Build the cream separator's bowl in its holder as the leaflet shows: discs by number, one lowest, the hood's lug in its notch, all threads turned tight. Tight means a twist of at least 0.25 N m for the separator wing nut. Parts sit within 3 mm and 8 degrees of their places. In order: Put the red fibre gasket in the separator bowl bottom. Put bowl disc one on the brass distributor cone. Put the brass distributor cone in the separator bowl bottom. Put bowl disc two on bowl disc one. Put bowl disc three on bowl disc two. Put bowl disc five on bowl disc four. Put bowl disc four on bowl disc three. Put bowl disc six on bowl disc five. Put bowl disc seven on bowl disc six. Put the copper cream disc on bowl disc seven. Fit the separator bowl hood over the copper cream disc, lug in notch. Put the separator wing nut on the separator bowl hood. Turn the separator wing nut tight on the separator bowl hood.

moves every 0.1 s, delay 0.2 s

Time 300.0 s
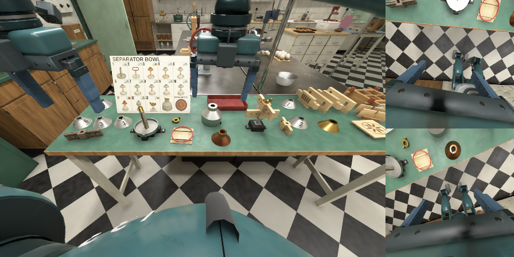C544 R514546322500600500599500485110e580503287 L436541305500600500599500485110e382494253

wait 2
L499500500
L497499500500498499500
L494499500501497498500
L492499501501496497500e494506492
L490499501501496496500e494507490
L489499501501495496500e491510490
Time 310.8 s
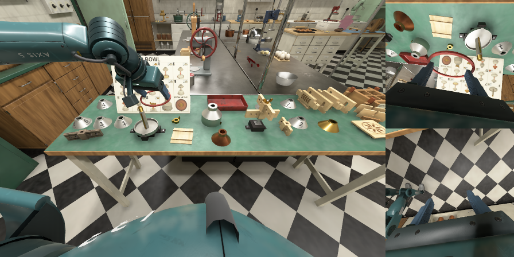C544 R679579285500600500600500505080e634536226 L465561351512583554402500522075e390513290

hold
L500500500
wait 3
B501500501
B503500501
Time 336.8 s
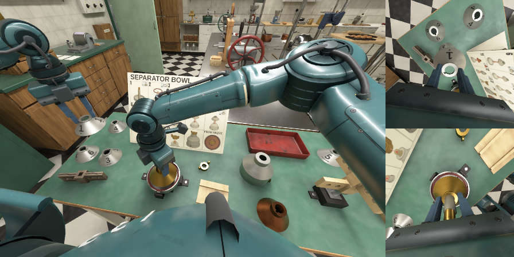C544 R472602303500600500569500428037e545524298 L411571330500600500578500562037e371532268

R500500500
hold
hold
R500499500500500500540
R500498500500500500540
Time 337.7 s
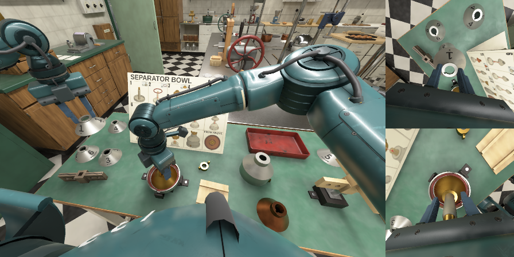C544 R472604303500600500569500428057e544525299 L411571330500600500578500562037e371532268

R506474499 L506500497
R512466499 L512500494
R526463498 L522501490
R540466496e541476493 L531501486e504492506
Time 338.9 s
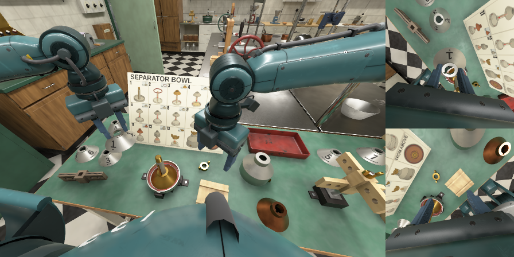C544 R515578300499600501569501428080e589511287 L444572315499600500578501562037e378523280

R559493495e547510458 L536502483
R559494495e543513455 L531501486
R559494495e539517453 L524501489
R559494495e533518452 L518500492
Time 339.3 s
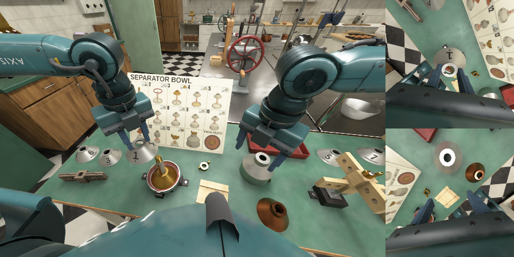C544 R544574297499600501569501428080e617515265 L464573306499600501578500562037e392513292

R559495495e527519452 L512500494
R559496496e522520453 L506500497499500500500
R559497496e516520457 L503500499
R560498496 L501500500
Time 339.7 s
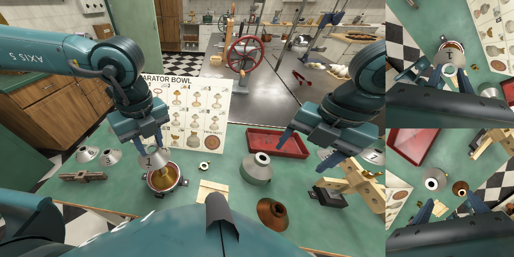C544 R567572296499600501569501428080e627522249 L471574303500600501578500562037e397511295

R560499496
R560499495
R560499496
R561501496
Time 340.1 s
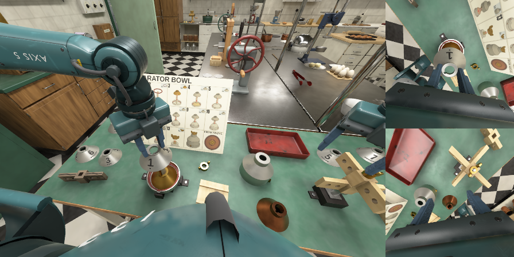C544 R593571294499600501569501428080e633531231 L472574303500600500578500562037e397511296

R560503496
R561504496
R561506495
R560509495
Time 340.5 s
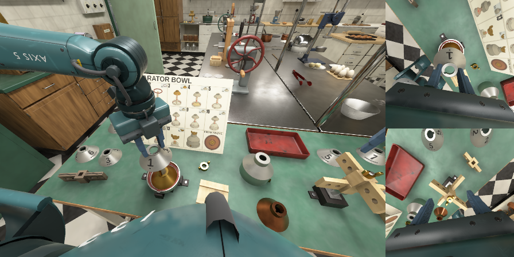C544 R619570292499600501569501428080e634537221 L472574303500600500578500562037e397511296

R559513496
R558517496
R553527496
R546536497
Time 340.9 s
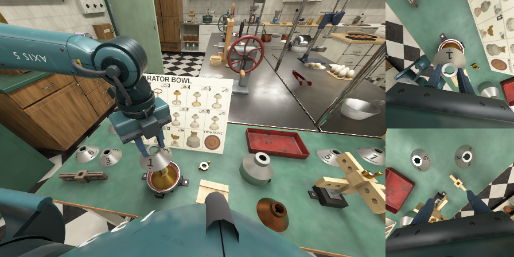C544 R645574290499600500569501428080e634539218 L472574303500600500578500562037e397511296

R535544497
R524547498
R515544499
R509538499500500500500
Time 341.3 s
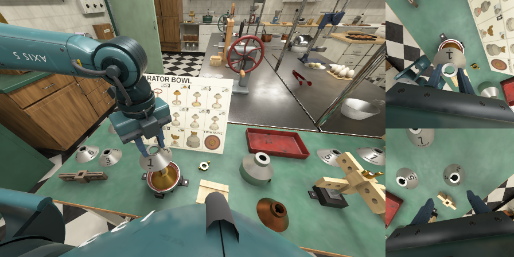C544 R664589289499600500569501428080e634540220 L472574303500600500578500562037e397511296

R504531499
R502523500
R501515500
R500508500
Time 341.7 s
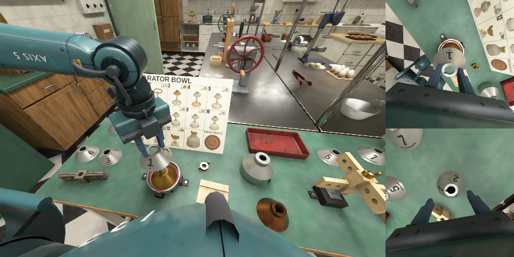C544 R668605289499600500569501428080e634541222 L472574303500600500578500562037e397511296

R500503500
R500501500
hold
hold
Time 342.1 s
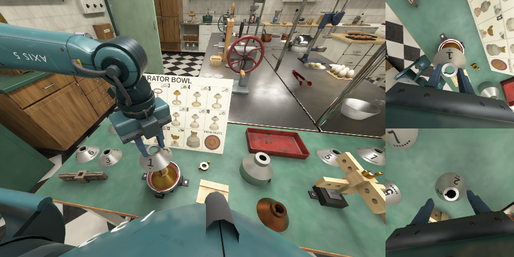C544 R669610289499600500569501428080e634541223 L472574303500600500578500562037e397511296

R504505500500500499460 L500505502
R508509501500500499460 L501512504
R506507501500500500460 L502518503
R502503501500500500460 L501522502
R500500500500500500460 L500521501
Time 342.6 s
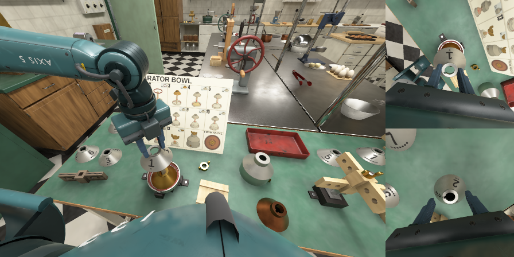C544 R670612289500600500569500428068e634541224 L472576304500600500578500562037e398512297

R500500500500500500460 L500518500
R500501500500500500490 L500516500
R501503500500500500490 L500516500
R501503500500500500490 L501517500e502506504
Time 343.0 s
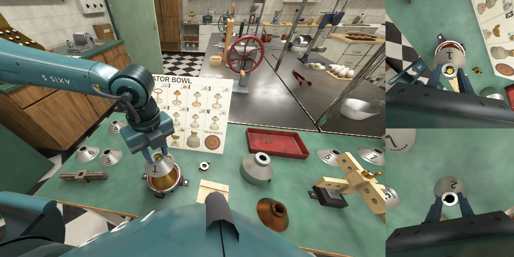C544 R671612289500600500569500428036e634541225 L472585304500600500578500562037e399516299

R501502500500500500490 L501519500e503506505
R501496500 L500522501e503508505
R500490500 L500525500e503510506
R499483500 L500523500e503510506
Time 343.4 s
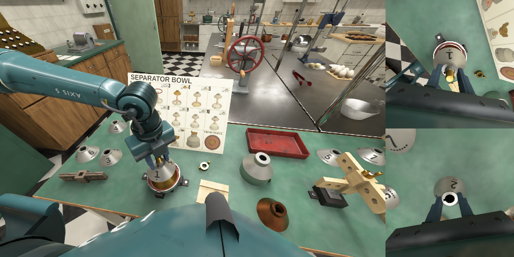C544 R671612289500600501569500428036e634541225 L472593304500600500578500562037e400519301

R499481500 L499518500e501507504
R500486500 L499512500
R501493500 L499507500500500500500
R500497500
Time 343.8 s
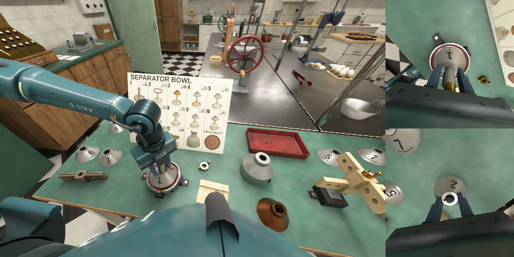C544 R671605289500600501569500428036e634541223 L472603304500600500579500562037e401523303

hold
hold
hold
hold
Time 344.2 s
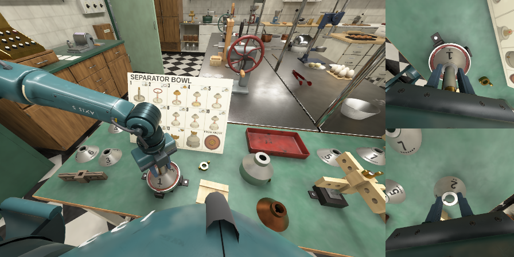C544 R671604289500600501569500428036e634540223 L472604304500600500579500562037e401523304

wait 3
R499492501 L499502501500500500540
R499483501499499500500 L499501501500500500540
R498472501499497500500 L499501500500500500540
R497462501500495500500 L500498500
R493454500500492500500 L500492500
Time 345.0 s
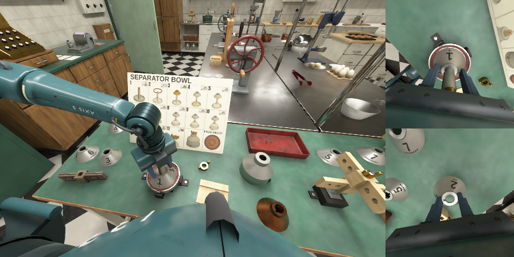C544 R671599289500600500570500428036e634540223 L472604304500600500579500562054e401524304

R488450501500489500500 L499485501500499500500
R481451502500486500500 L494476502500496500500
R473455503499483500500 L487470505500492500500
R465462503499482500500 L475470509500485500500
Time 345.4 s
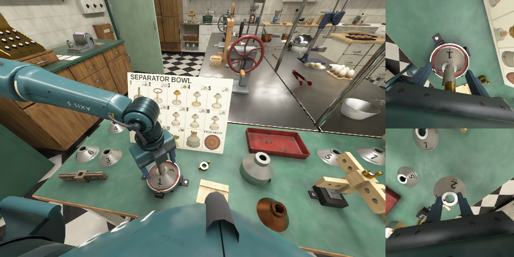C544 R666578289500600501579500439036e634538222 L472600304500600500578500563080e400522303

R458470503500482500500 L465475514500479500500
R452478503500482501500 L458483517500473501500e466504467
R448484504499482501500 L455491518500468501500e469510467
R447490505499482501500 L454497519500465500500e473513467
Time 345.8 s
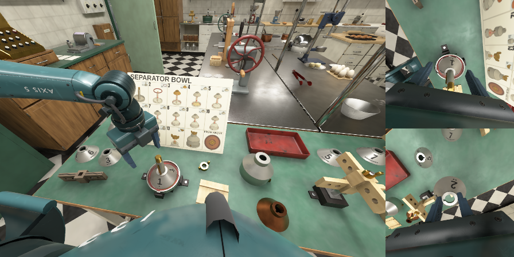C544 R650563290501600501593499463036e634537222 L459588309501600500559499581080e389520292

R446493505500482501500 L452501519500465500500
R446495504500482501500 L452502518500465501500
R445498504500482501500e499493509 L453503518499465501500
R445500505500483501500e499491513 L455507519500466500500
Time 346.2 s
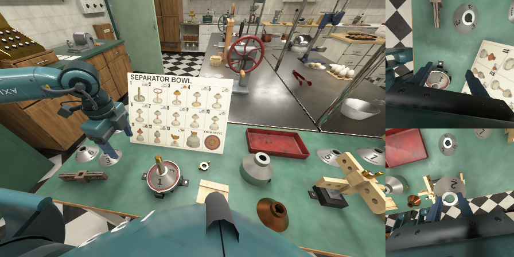C544 R627558292501600500599499489036e634536223 L438586317501600500510500600080e376526277

R445500505499483501500e498489518 L456514519500466500500
R445501505499482502500 L461523516500470501500
R446502505500482502500 L469530513500476501500
R445503504500482501500 L480533508500483500500
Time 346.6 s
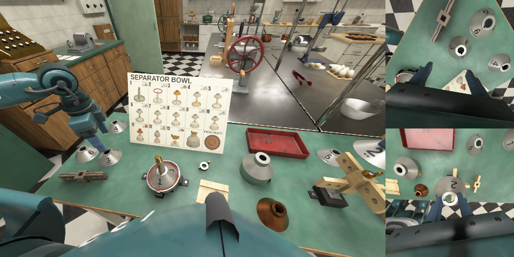C544 R603557294501600500599499516036e633532229 L418591324501600500459500591080e370533267

R445503504500482501500 L488531505500489500500
R446504505499482501500 L494526503501494500500
R446505505499482501500e485484538 L498521501
R445506504500482501500e482483538 L500513500
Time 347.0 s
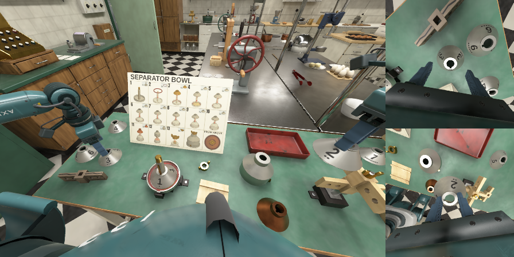C544 R577558296501600500589499546036e629525246 L410606327500600500438500579080e369537265

R445505504500482501500e479485539 L500507501
R446506504500482501500e474488541
R446506505500482501500e470490541 L500501500
R446507505500482501500e465491541
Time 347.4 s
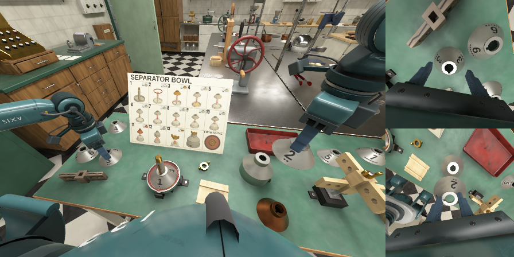C544 R556560297501600500575499566036e622520259 L410610328500600501438500579080e370538266

R446507505499482501500e462494540
R446508505500483501500e458495537
R446508505500483501500e457496533
R446508504500482501500e454498530
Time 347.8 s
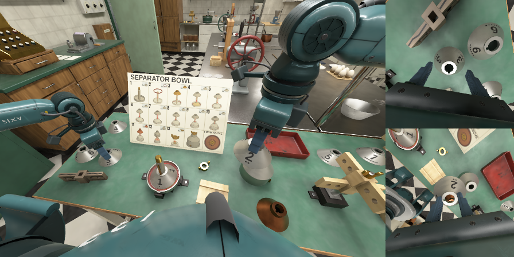C544 R533563299501600500555500584036e607516277 L410610328500600501438500579080e370538266

R447508505500482501500e453500526
R446508505500482501500
R447508505500482501500
R447508505500483501500
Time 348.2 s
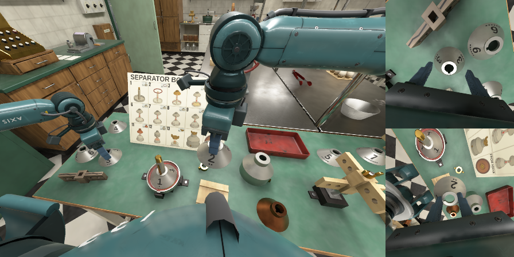C544 R509567300501600500530500595036e586514290 L410610327500600501438500579080e370538266

R449508504500484501500
R454507504501486501500e456503506
R461506504501490501500
R469505503500494500500
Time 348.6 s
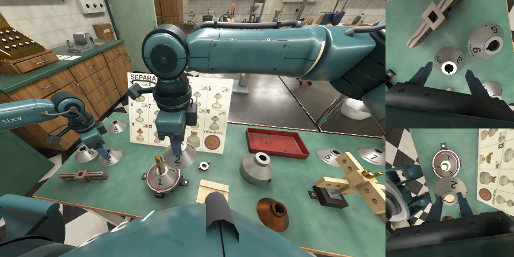C544 R486570302500600499505501600036e564517297 L410610327500600501438500579080e370538266

R477504503500497500500
R485502502
R492501501
R496500501
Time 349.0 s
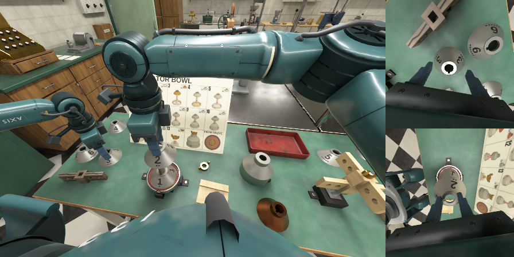C544 R473572303501600500496500600036e549519298 L410610327500600501438500579080e370538266

hold
hold
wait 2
R500507499500499500500 L500506499499500500460
R500515498 L501511498499500500460e500504502
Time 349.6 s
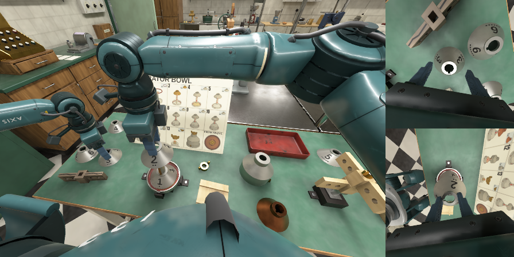C544 R472572303500600500496500600036e548519298 L410610327500600501438500579080e370538266

R500522498500499500500e500508502 L501509499500500500460e500505501
R500524499 L500503500500500500460
R500523499 L500500500500500500460
R500521499 L500500500500500500460
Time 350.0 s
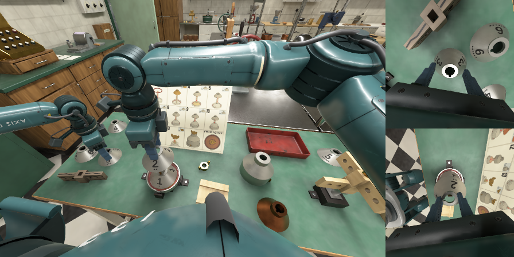C544 R472578302500600500495500600036e548521298 L410613327500600500438500579061e370539266

R500518500 L500500500500500500460
R499519501 L499504499500500500463
R500522501
R501526499 L499502500
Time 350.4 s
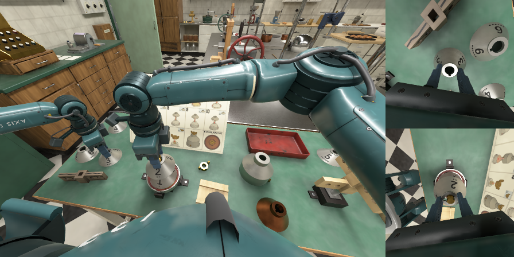C544 R472588302500600500495500600036e547526300 L410612327500600500438500579037e370539267

R501527499 L499497500
R501525499e498510501 L499490500
R501518499e498505500 L500483500
R501512499 L500482500
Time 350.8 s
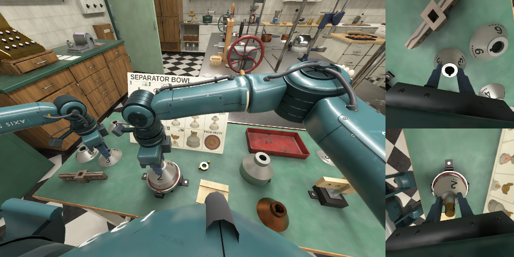C544 R472597303500600500496500600036e547531300 L410612327500600500438500579037e370539266

R501507499 L500487500
L500492500
hold
hold
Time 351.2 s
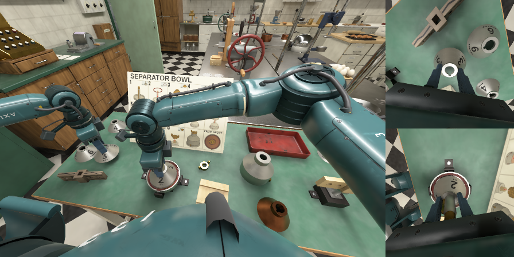C544 R472601303500600500496500600036e546532300 L410605327500600500438500579037e369538265

hold
R501503499499499500540 L500493500500502501500
R501502499500499500540 L500485500500506501500
R500500500500500500540 L500475500500516500500
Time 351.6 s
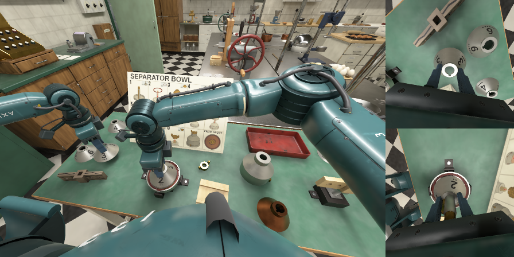C544 R472601303500600500496500600036e546532300 L410604327500600500438500579037e369538264

R500497500 L500467500500526500500
R501491500 L503461499501531500500
R503484501 L508460497500533501500e501490503
R511475503 L514462494500535501500e503488507
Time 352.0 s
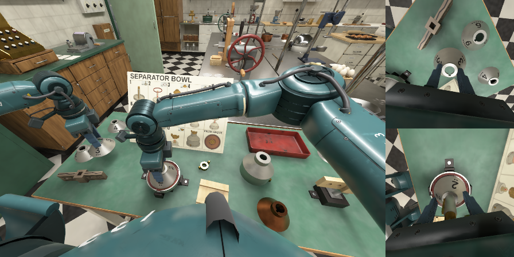C544 R472601302500600500495500600066e547532300 L410593327500600500458500591037e369537264

R521470506 L521466492500535500500e504488509
R534474509 L528474489500536500500e506488512
R544481513 L534481487500536501500
R550489514 L537489486500536500500
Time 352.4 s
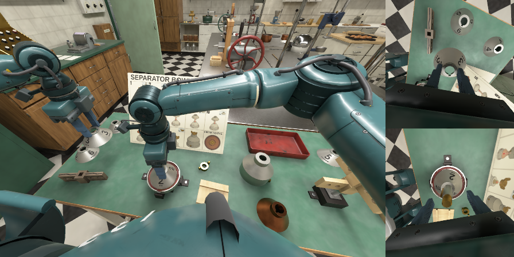C544 R477592304500600500495500600079e552527300 L416578325500600500509500600037e370534266

R552495514 L538494485500536500500
R552499514 L539499485500535500500
R552501514 L540501485499535500500
R552501514e543501484 L539502484499536500500e517485522
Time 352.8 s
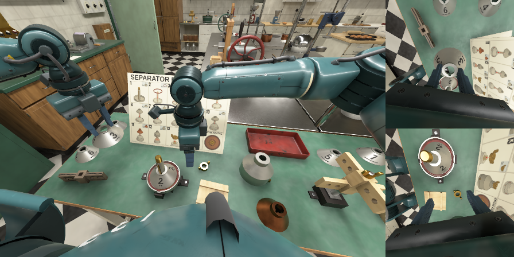C544 R498586310499600500495500600079e573525298 L432572319499600501561500579037e374529273

R552501514e541501481 L539502484500536499500e519484522
R552501513e539502479 L539501485500535499500
R552501512 L539501485500535499500
R553500512 L536501486500534500500
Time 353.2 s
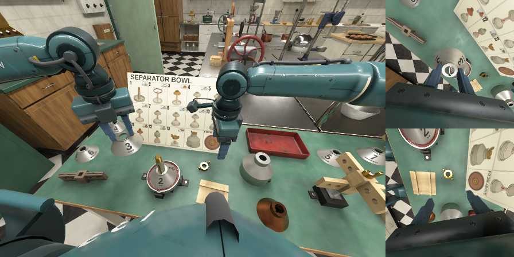C544 R521586316500600500495500600079e593526291 L450572312499600500593501536037e381522283

R553501511 L531502487500532500500
R552501509 L525501490500527499500
R552501508e525502474 L519501493500522499500
R553500508e523502474 L513500496500513500500
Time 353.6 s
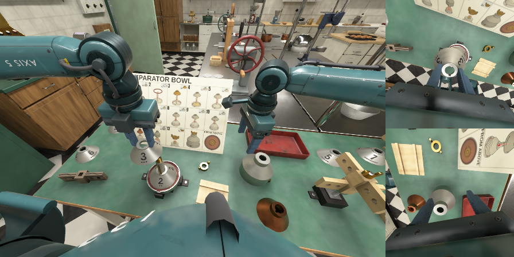C544 R545587322500600500495500600079e608529280 L466573306499600500599501484037e392518294

R554500507e520503475 L507500498
R554501506 L503500499
R553500505
R553500504500500500500
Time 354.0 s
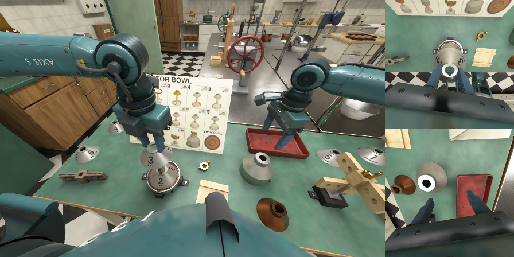C544 R568587325500600500495500600079e618530269 L472573304499600500593501464037e397517298

R554501503
R554501502e509501483
R554500501
R553500501
